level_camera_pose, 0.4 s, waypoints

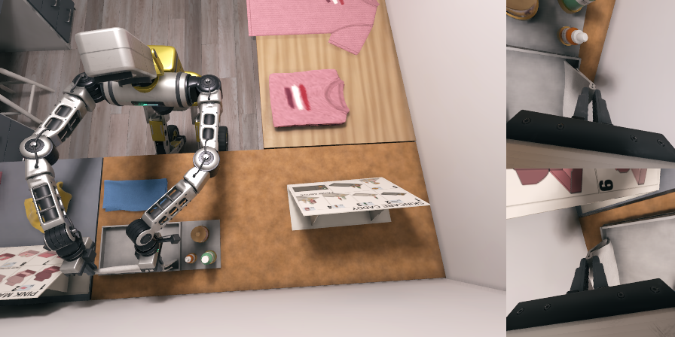R -540 971 -112, 3 85 -53, -4 53 85, 9. L -310 969 -98, 3 85 -53, 5 -53 -85, 9. Base. Camera 1123, 1 97 25, 100 -1 0
R365743222503585447496553585009 L422742225503585447505447415009 B500500500

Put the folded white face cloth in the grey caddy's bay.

R364760239502591458496542591005 L421760242502591458505458409005
